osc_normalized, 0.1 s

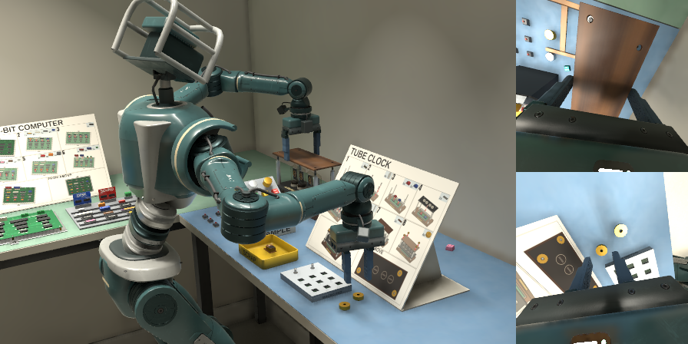R 270 -475 859, 0 0 -100, -97 24 0, 37. L 512 148 967, -1 0 -100, 100 0 -1, 99. Base. Camera -531 -1579 1512, 44 85 -28, 88 -47 -5

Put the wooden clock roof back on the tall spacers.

[0.000, 0.000, 0.000, 0.000, 0.000, 0.000, 0.32, -0.001, 0.003, -0.011, 0.000, 0.000, 0.000, -0.60, 0.000, 0.000, 0.000]
